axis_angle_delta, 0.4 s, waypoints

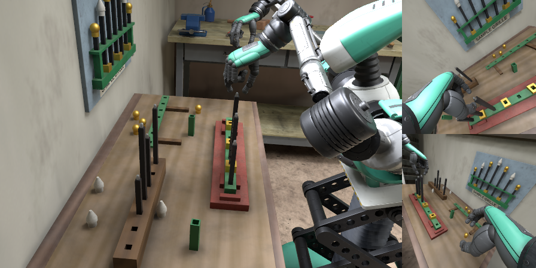R 426 -395 279, 2 42 -91, 84 49 24, 43, tips 15 18 124, 24 75 126, 6 76 125, -10 41 66, -21 39 60. L 452 61 281, 3 -5 -100, -100 -3 -3, 12, tips 15 -28 124, 15 -67 126, 6 -43 73, -10 -40 65, -21 -40 58. Base. Camera 497 935 615, 5 -88 -48, -100 -8 5

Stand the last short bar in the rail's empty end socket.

right position: 0.0 0.0 0.0; gripper: 4.3; thumb: 0.0 0.0 0.0; index: 0.0 0.0 0.0; middle: 0.0 0.1 0.0; ring: 0.0 0.0 0.0; little: 0.0 0.0 0.0
left position: 6.3 12.6 -1.1; rotation: -0.27 0.68 -0.68 0.8; gripper: 1.2; thumb: 0.0 0.0 0.0; index: 0.0 0.0 0.0; middle: 0.0 0.0 0.1; ring: 0.0 0.0 0.1; little: 0.0 0.1 0.1
base: 0.0 0.0 0.0
